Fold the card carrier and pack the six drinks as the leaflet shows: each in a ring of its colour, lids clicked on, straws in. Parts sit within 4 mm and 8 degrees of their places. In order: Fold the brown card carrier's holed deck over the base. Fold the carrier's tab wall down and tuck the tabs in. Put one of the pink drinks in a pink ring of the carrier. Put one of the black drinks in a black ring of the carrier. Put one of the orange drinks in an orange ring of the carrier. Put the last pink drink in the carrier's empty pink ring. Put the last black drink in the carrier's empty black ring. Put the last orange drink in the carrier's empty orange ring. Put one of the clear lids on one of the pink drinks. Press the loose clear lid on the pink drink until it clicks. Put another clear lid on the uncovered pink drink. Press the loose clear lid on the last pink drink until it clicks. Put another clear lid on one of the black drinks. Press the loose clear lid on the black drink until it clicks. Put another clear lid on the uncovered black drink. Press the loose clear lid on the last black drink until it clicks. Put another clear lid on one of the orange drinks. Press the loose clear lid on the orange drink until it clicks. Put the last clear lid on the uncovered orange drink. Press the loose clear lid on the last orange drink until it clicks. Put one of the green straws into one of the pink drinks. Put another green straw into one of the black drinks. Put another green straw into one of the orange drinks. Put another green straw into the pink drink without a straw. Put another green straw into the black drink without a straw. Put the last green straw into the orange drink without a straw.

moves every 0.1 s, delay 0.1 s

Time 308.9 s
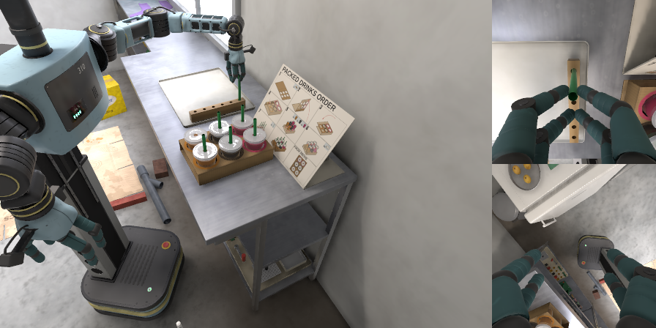C545 R415628320500600500400500505084t518450632i519550631m481550631r481450631e348606305 L488661547500600500543500410007t519510631i519487631m481496631r481508631e412604550

hold
L499489500m500505498
L499477500
L499459500
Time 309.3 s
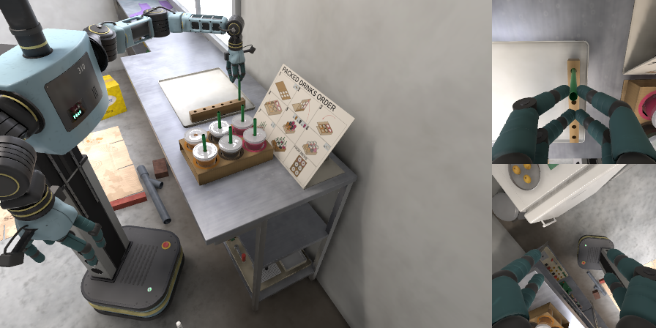C545 R415628320500600500400500505084t518450632i519550631m481550631r481450631e348606305 L488659547500600500543500410007t519510631i519488631m481496631r481508631e412604550

L498445498
Re501500499 L494436489e502485499
L488436478500500500500
L480449462
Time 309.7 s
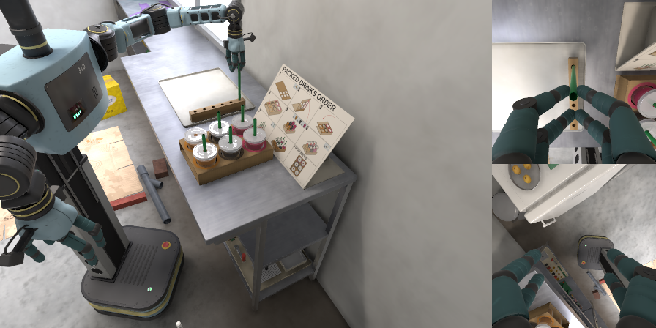C545 R415628320500600500400500505084t518450632i519550631m481550631r481450631e348606305 L488643546500600500543500410006t519510631i519488631m481496631r481508631e412600550

L473465449
L469481439500499500500
L467491434
L465497432
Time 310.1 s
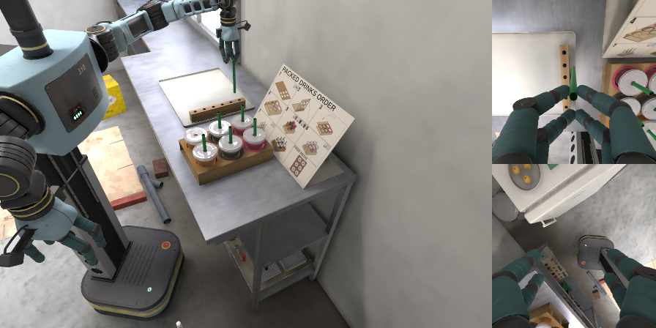C545 R415628320500600500400500505084t518450632i519550631m481550631r481450631e348606305 L480632530501600501544500410006t519510631i519488631m481496631r481508631e409598551

L465500431
L464501430
L465501430499499501500
L464500430e516495491
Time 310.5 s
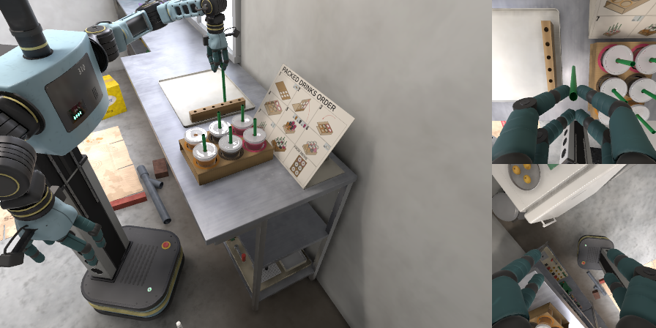C545 R415628320500600500400500505084t518450632i519550631m481550631r481450631e348606305 L470631509501600501544500410006t519510631i519488631m481496631r481508631e410599550

L464501430e523496487
L464501431e528494482
L465501431
L466500433499499501500
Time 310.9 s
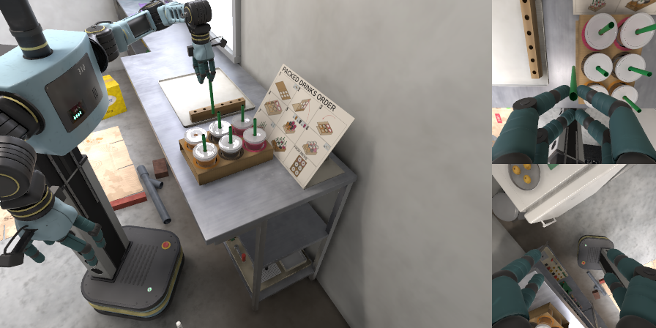C545 R415628320500600500400500505084t518450632i519550631m481550631r481450631e348606305 L460632487501600501545501410006t519510631i519488631m481496631r481508631e418597546

L468500437
L472500447
L478501460
L485501475
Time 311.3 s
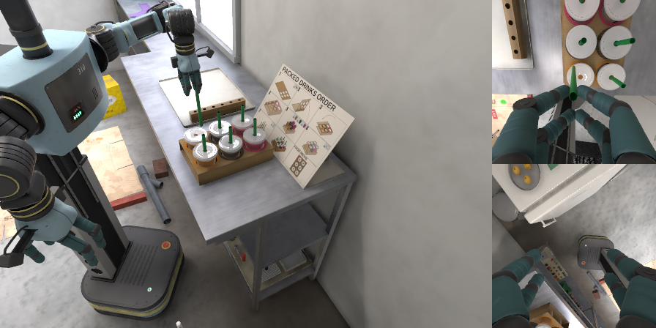C545 R415628320500600500400500505084t518450632i519550631m481550631r481450631e348606305 L451631468501600501545501411006t519510631i519488631m481496631r481508631e428596537

hold
L496500496
hold
hold
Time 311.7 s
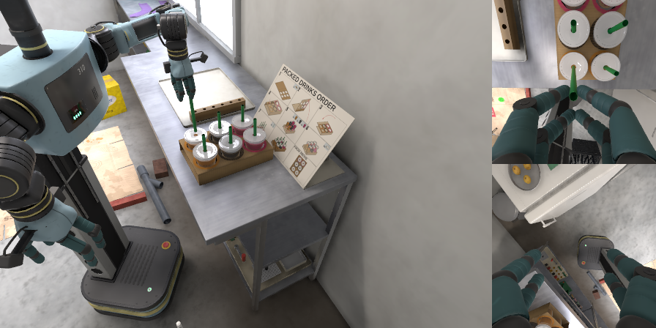C545 R415628320500600501400500505084t518450632i519550631m481550631r481450631e348606305 L448632463500600501545501411006t519510631i519488631m481496631r481508631e430595535

L499500501499500500500
hold
hold
L498503501
L498508501
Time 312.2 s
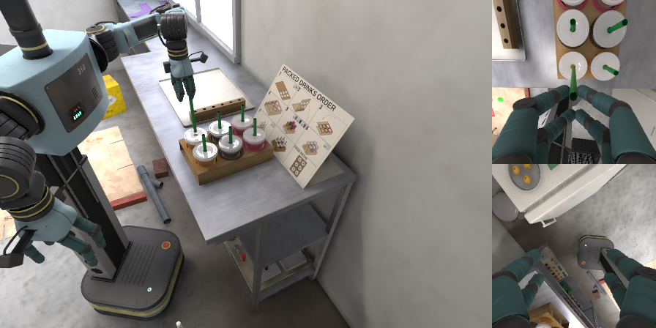C545 R415628320500600501400500505084t518450632i519550631m481550631r481450631e348606305 L448632463500600500545500411006t519510631i519488631m481496631r481508631e430596535

L498516501
L498525501
L499537501
L499547502
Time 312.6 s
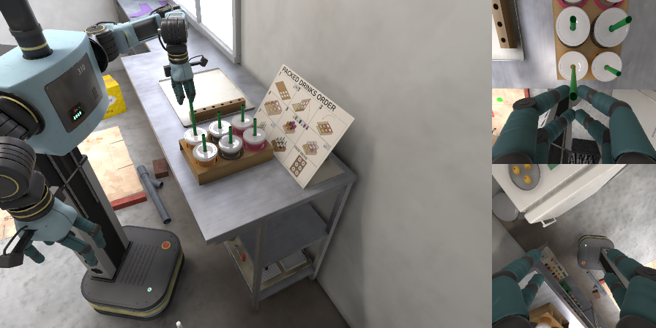C545 R415628320500600501400500505084t518450632i519550631m481550631r481450631e348606305 L448637463500600500545500411006t519510631i519488631m481496631r481508631e430598536

L499552502
L498551502
L498543502499500500500
L498532501
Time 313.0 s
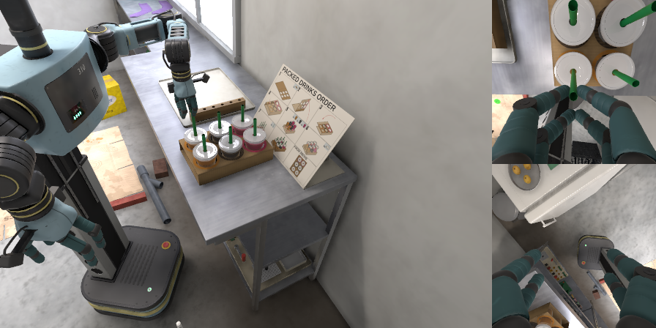C545 R415628320500600501400500505084t518450632i519550631m481550631r481450631e348606305 L448653464500600500545500411006t519510631i519488631m481496631r481508631e428604537

L499520501
L499510501
hold
hold
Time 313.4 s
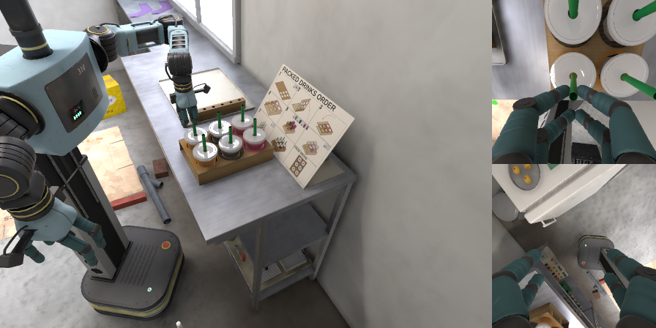C545 R415628320500600501400500505084t518450632i519550631m481550631r481450631e348606305 L448660464500600499545500411006t519510631i519488631m481496631r481508631e428606538

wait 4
L499499502
hold
hold
L499500501
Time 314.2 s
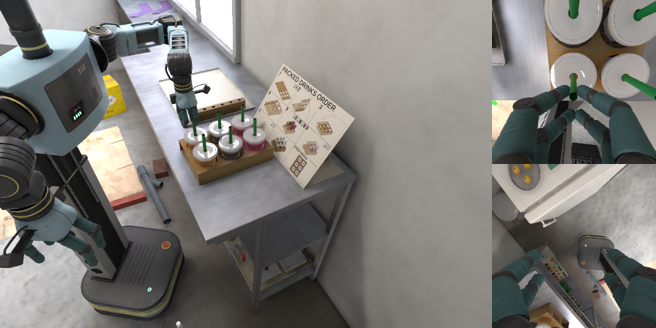C545 R415628320500600501400500505084t518450632i519550631m481550631r481450631e348606305 L448660464500600499545499411006t519510631i519488631m481496631r481508631e427606538

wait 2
Lt500498499i500503499m500503499r500497499
Lt500499500i500499500m500499500r500499500
L499500501500501500500t500502500i500498500m500498500r500502500
L499498501t500505500i500496500m500496500r500504500
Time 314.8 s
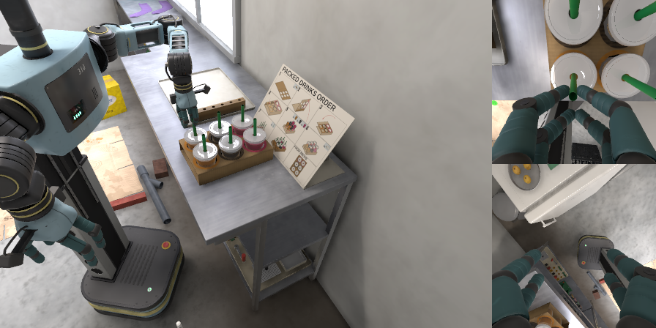C545 R415628320500600501400500505084t518450632i519550631m481550631r481450631e348606305 L448660464500600499545499411009t519511631i519486631m481494631r481509631e427606538

L499490501t500511500i500490500m500485500r500511500
L499479501t500514500i500487500m500482500r500515500e501490500
L500464505t500510500i500491500e500485500
L502453511i500496500e497481504
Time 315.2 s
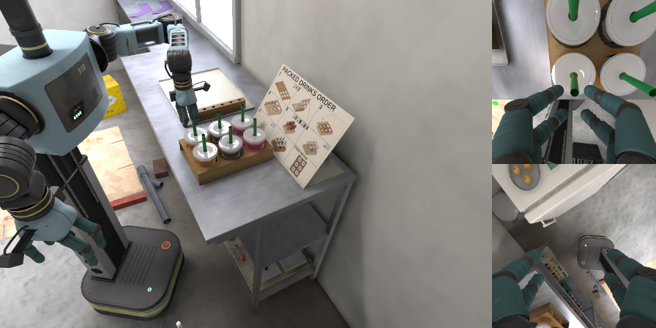C545 R415628320500600501400500505084t518450632i519550631m481550631r481450631e348606305 L448655464500600499545499411032t519524631i519476631m481479631r481521631e427604538

L508452526t500501500e486483512
L513459541m500498500e475486521
L518472555
L521485563
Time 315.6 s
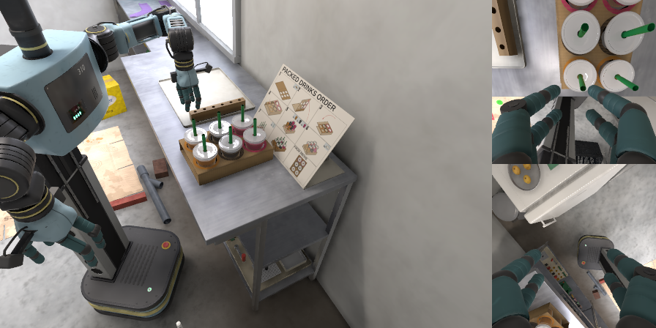C545 R415628320500600501400500505084t518450632i519550631m481550631r481450631e348606305 L452641474500600499545499410034t519525631i519475631m481475631r481525631e421599544

L521494565
L520498562
L516499552
L512500539
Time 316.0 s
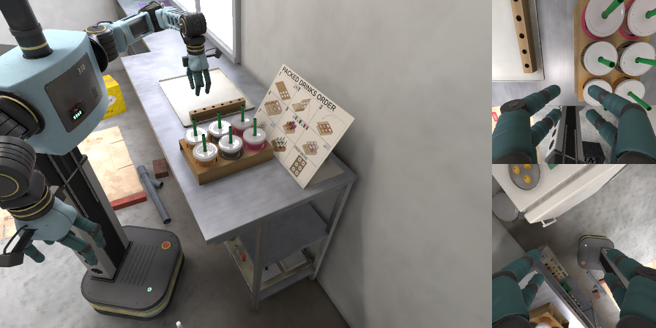C545 R415628320500600501400500505084t518450632i519550631m481550631r481450631e348606305 L458640493499600498545499411034t519525631i519475631m481475631r481525631e410599551

L507500524
L503500513
hold
hold
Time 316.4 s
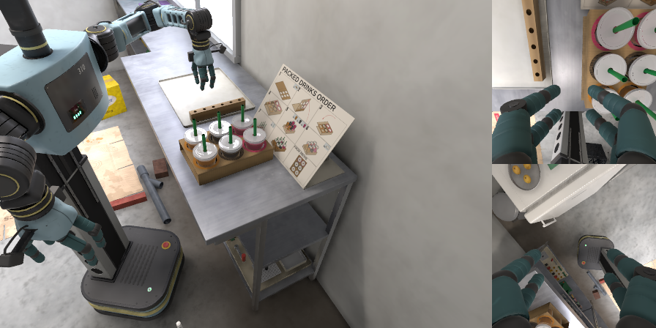C545 R415628320500600501400500505084t518450632i519550631m481550631r481450631e348606305 L460640499500600499545499410034t519525631i519475631m481475631r481525631e407599552

hold
L499500500
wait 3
L499500499
hold
hold
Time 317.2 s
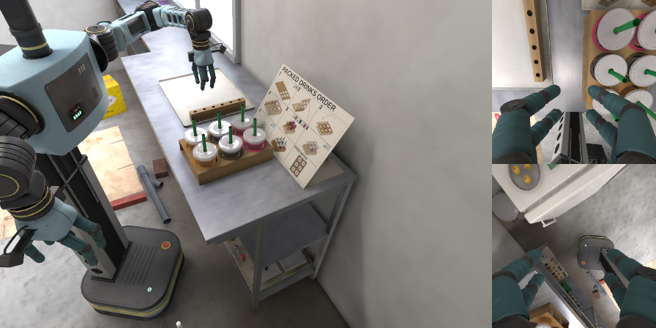C545 R415628320500600500400500505084t518450632i519550631m481550631r481450631e348606305 L460640499500600499545500410034t519525631i519475631m481475631r481525631e407599552

hold
hold
hold
hold
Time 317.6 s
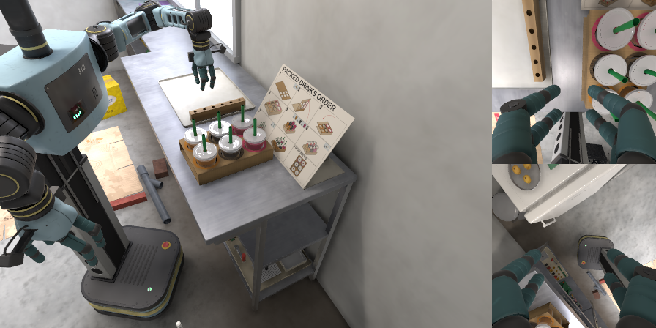C545 R415628320500600500400500505084t518450632i519550631m481550631r481450631e348606305 L460640499500600499545500410034t519525631i519475631m481475631r481525631e407599552

hold
hold
hold
hold
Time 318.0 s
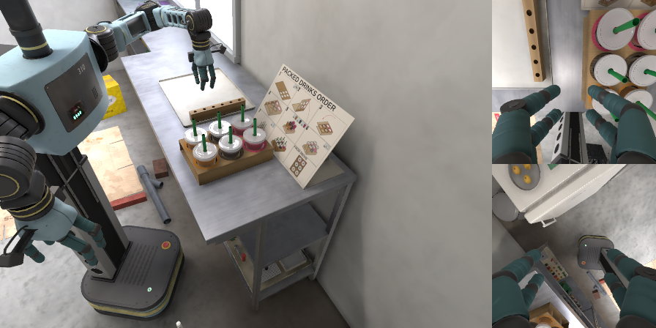C545 R415628320500600501400500505084t518450632i519550631m481550631r481450631e348606305 L460640499500600499545500410034t519525631i519475631m481475631r481525631e407599552

done
